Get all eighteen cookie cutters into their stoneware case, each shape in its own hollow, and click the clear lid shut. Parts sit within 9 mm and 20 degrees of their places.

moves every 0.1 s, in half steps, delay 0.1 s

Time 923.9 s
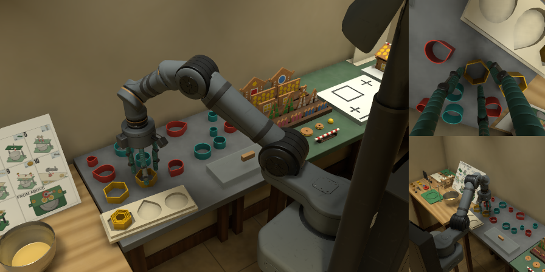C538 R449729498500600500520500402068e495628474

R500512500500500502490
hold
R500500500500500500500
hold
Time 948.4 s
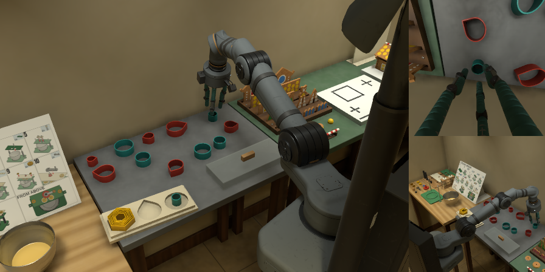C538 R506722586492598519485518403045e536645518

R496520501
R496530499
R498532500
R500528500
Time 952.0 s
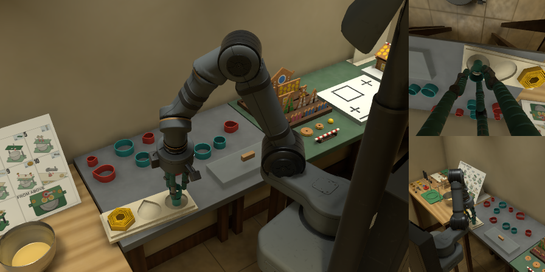C538 R476719469492598519485518403038e520602450

hold
hold
hold
hold
R502500502
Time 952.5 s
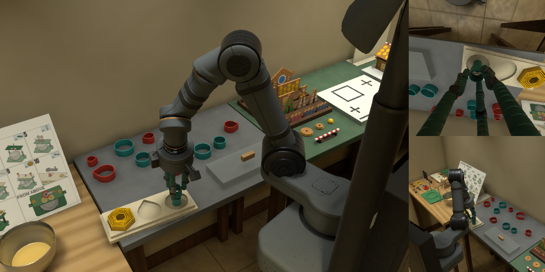C538 R476719469492598519485518403038e520602450

hold
hold
hold
R500506498
R501512496
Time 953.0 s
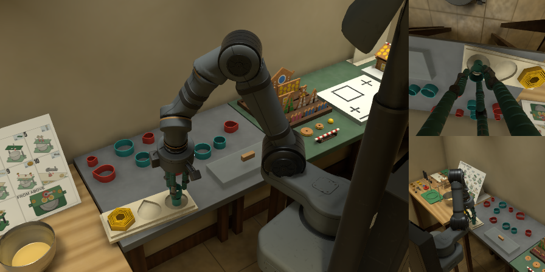C538 R476719470492598519485518403038e520602451

R499514496
R498516498
R500522500
R502526500
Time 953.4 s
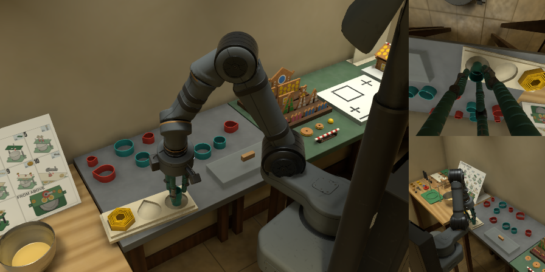C538 R476722469492598519485518403038e517603451

R500522500
R500518500
R500512500
R502508500500500500508
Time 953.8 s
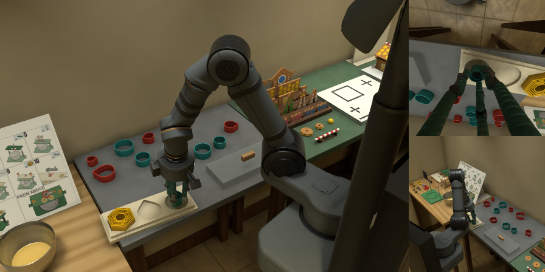C538 R476727469492598519485517403038e513605451

R500504500
hold
hold
hold
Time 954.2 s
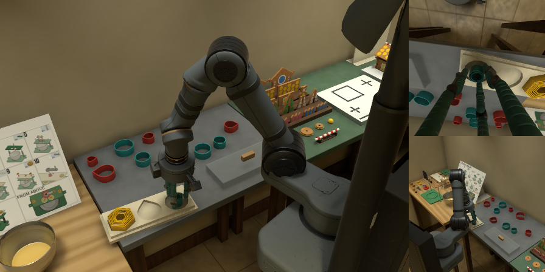C538 R476728469492598519485517403046e513605451

R500492500
R500482500
R500474498
R502470502
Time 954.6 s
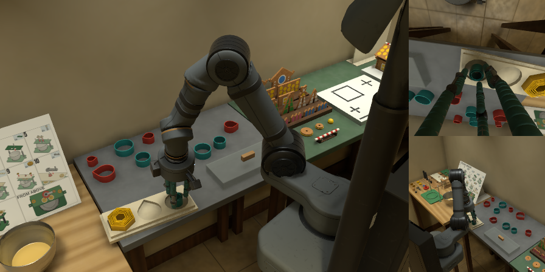C538 R476725469492598519485517403046e516604451

R509474523498500500500
R520480548496500499503
R535486575495500497503
R543490593493500496500
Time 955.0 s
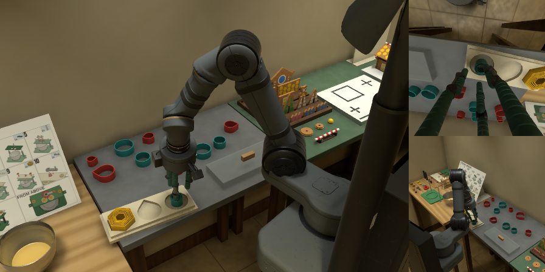C538 R479720476492598517485516402047e523602456

R547496601492500498500
R549498603492500498500
R549500603493500496500
R549502603493500496503
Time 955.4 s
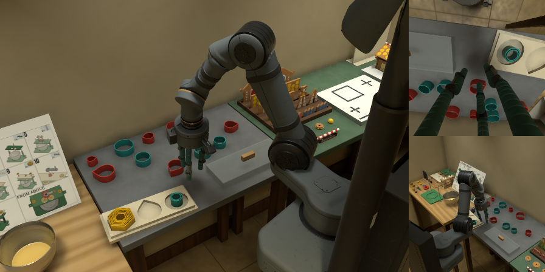C538 R488719495494599512485511402049e529603467

R547504603495500497500
R547504603495500497500
R547506603495500497500
R547508603495500497500
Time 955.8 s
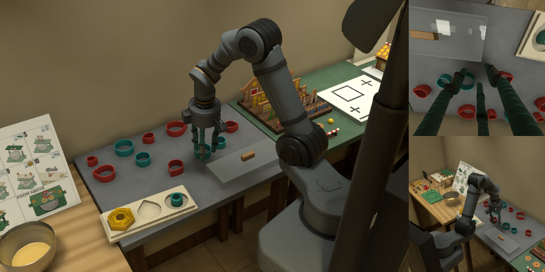C538 R500719520498600505485505401052e535609486

R546512598495498497500
R543514592494498499500
R532516569496500499500
R521516544
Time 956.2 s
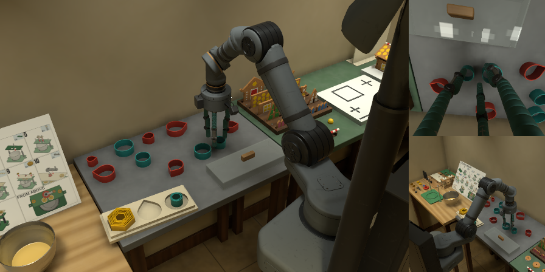C538 R510722540500600500486500401052e538617500

R508510520
hold
hold
hold
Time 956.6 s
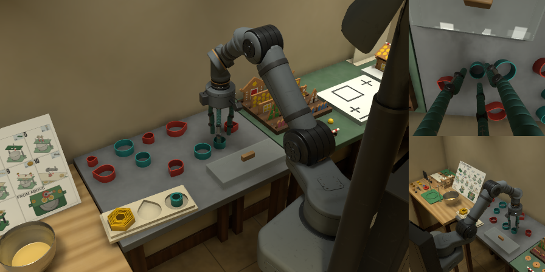C538 R512724544500600500486500401052e539619502

hold
hold
R498500498
hold
hold
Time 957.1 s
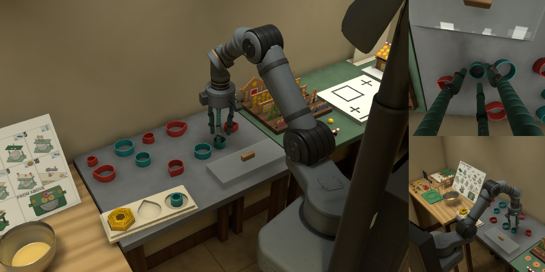C538 R512724544500600500486500401052e539619501

hold
R498508500
R498518500
R498524500
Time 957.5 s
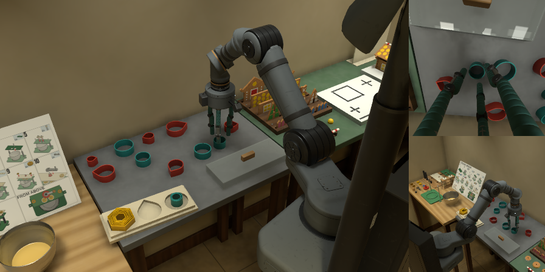C538 R511725544500600500486500401052e538619502

R500526502
R500522500
R500516500
hold
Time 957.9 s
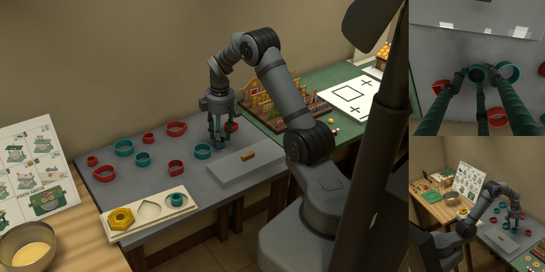C538 R511730544500600500486500401052e537621503

hold
hold
R500500500500500500490
hold
hold
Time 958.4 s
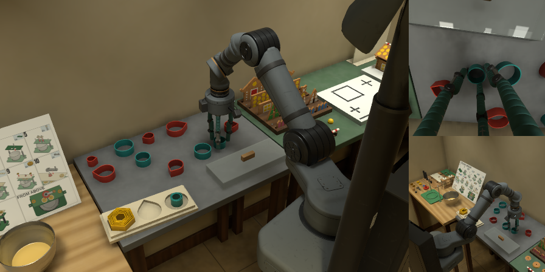C538 R511731544500600500486500401052e537622504

hold
hold
hold
R500494500
R500482500
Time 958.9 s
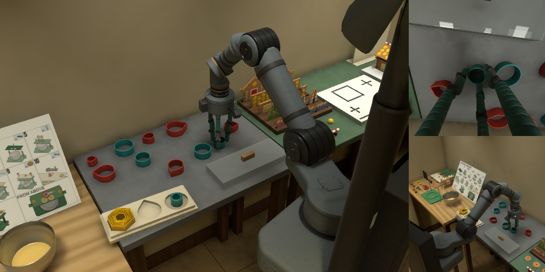C538 R511731544500600500486500401045e537622504

R500466500
R500454500
R493454486
R480464459
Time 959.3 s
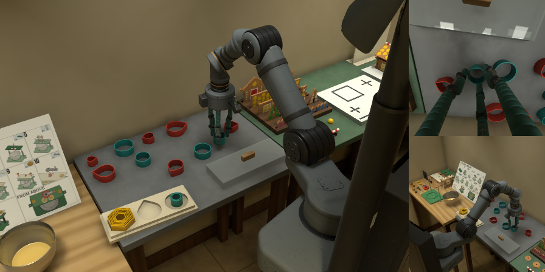C538 R511723544500600501485500401045e539617500

R468476431
R458484411
R454488402
R453490399
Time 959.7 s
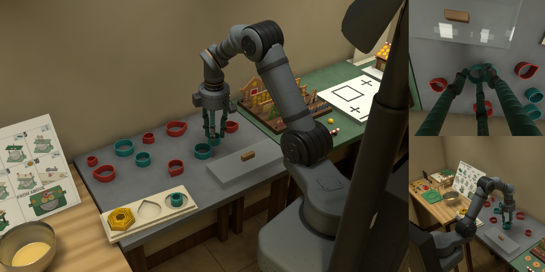C538 R505718531499600501486501401045e536612492

R453492399
R453494399
R455496400498500498500
R455498400
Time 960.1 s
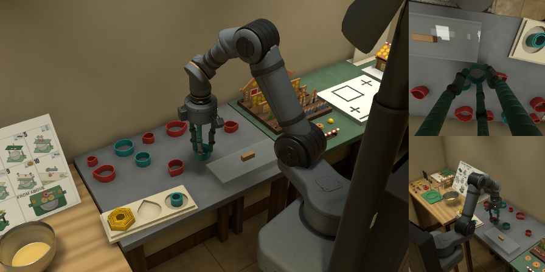C538 R495716509499600501486501401045e531606479

R453500399
R452500401e475496456
R454502404
R459506409
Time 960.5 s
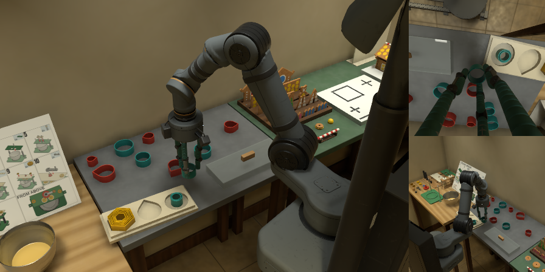C538 R484716487500600501486501401045e525604467

R464510422
R473514445
R487512468
hold
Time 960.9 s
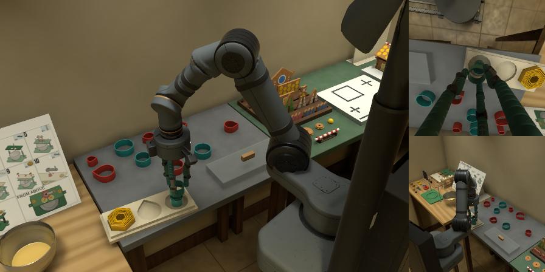C538 R476718470501600501485501401045e518605459

R498500500
hold
hold
hold
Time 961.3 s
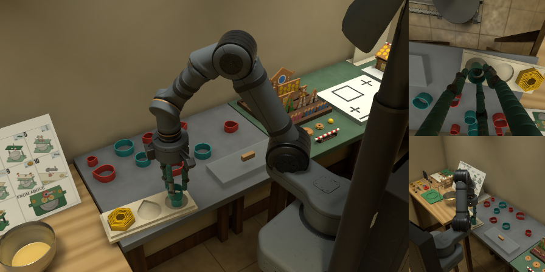C538 R476719469500600500486500401045e518605459

hold
R502500502
hold
hold
hold
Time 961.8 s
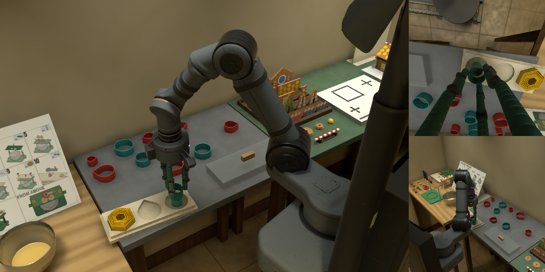C538 R476719470500600500486500401045e518605459

R502504500
R504510501
R502516500
R500518500
R500522500
